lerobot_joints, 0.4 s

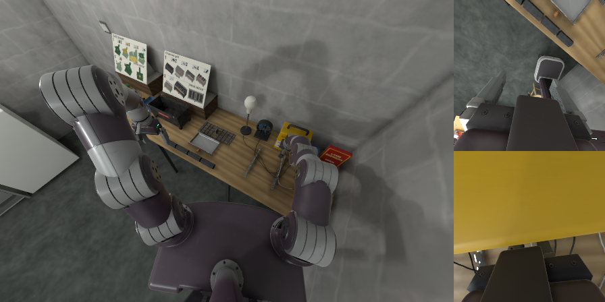R joints 12 76 38 21 -10 23 18, 631 -324 62, 35 -14 -93, -36 -93 1, 28. L joints 30 20 10 105 0 45 -30, 392 378 373, 0 0 -100, 0 -100 0, 94. Torso joints 869. Base. Camera 13 8 932, 54 6 -84, 11 -99 0
{"right_j1.pos": 11.9, "right_j2.pos": 75.9, "right_j3.pos": 38.0, "right_j4.pos": 20.8, "right_j5.pos": -9.7, "right_j6.pos": 23.5, "right_j7.pos": 17.5, "right_grip.pos": 30, "left_j1.pos": 29.9, "left_j2.pos": 19.7, "left_j3.pos": 10.2, "left_j4.pos": 104.6, "left_j5.pos": 0.1, "left_j6.pos": 45.5, "left_j7.pos": -29.9, "left_grip.pos": 100, "t1.pos": 869.3, "forward.pos": 0.0, "left.pos": 0.0, "turn_left.pos": 0.0}

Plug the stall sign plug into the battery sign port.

{"right_j1.pos": 12.1, "right_j2.pos": 69.2, "right_j3.pos": 43.5, "right_j4.pos": 23.9, "right_j5.pos": -10.4, "right_j6.pos": 21.6, "right_j7.pos": 18.0, "right_grip.pos": 30, "left_j1.pos": 29.9, "left_j2.pos": 19.7, "left_j3.pos": 10.2, "left_j4.pos": 104.6, "left_j5.pos": 0.1, "left_j6.pos": 45.5, "left_j7.pos": -30.0, "left_grip.pos": 100, "t1.pos": 869.3, "forward.pos": -0.1, "left.pos": 0.0, "turn_left.pos": 0.0}
